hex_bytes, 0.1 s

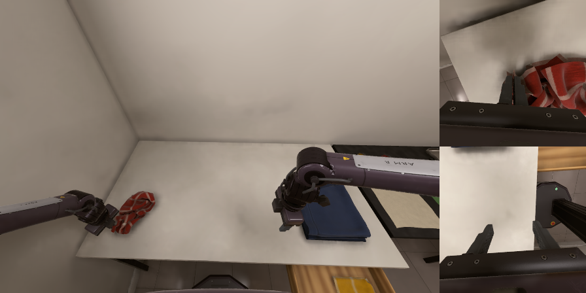R 216 581 212, 0 100 0, 0 0 -100, 70. L -509 784 249, -19 98 8, 41 0 91, 2. Base. Head 0 46. Camera 1638, 0 72 70, 100 0 0

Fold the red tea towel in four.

8008008008008008005CD800800800800800800F77800800800800800
